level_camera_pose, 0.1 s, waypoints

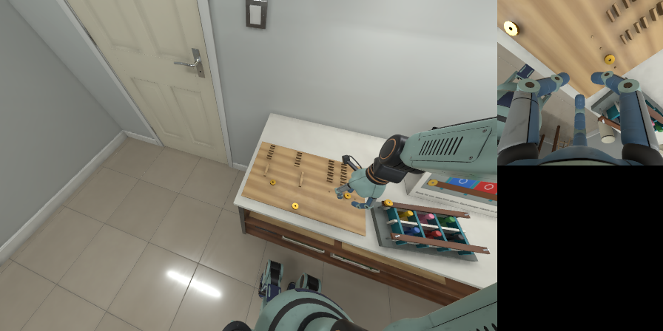R 351 547 220, 1 100 1, 100 -1 -3, 39, tips 0 -27 146, 24 14 147, -24 13 146. Base. Head 19 58. Camera 1473, 0 84 54, 100 0 0
R588637305501600501600499497039t500500500i500500500m500500500 B500500500 E500500

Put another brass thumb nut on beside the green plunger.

R574637305500600501581499559039t500499500i500501499m499500500
